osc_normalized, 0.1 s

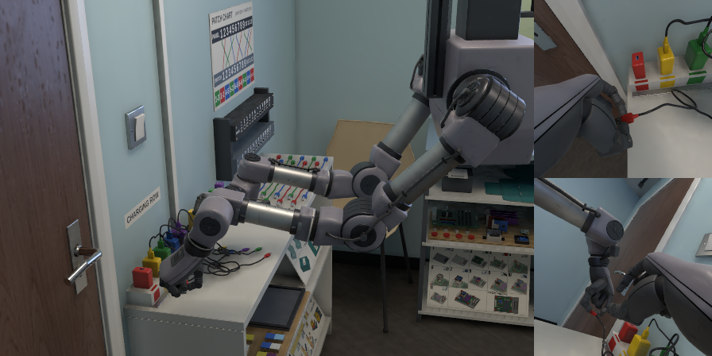R 620 50 147, 29 75 -59, 28 53 80, 7, tips 21 28 125, 22 66 126, 5 34 76, -11 32 67, -26 33 61. L 662 169 56, -11 -27 -95, -97 -18 17, 4, tips 16 -32 108, 22 -57 110, 5 -45 62, -12 -43 56, -28 -40 51. Base. Camera 387 1445 785, 6 -94 -34, -100 -6 -3

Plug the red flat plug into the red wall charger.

[0.012, 0.021, -0.021, 0.000, 0.000, 0.000, 0.86, 0.000, 0.000, 0.000, 0.000, 0.000, 0.000, 0.000, 0.000, 0.000, 0.000, 0.000, 0.000, 0.000, 0.000, 0.000, -0.017, -0.037, 0.023, -0.025, 0.034, 0.054, 0.99, 0.000, 0.000, 0.000, 0.000, 0.000, 0.000, 0.000, 0.000, 0.000, 0.000, 0.000, 0.000, 0.000, 0.000, 0.000, 0.000, 0.000, 0.000]
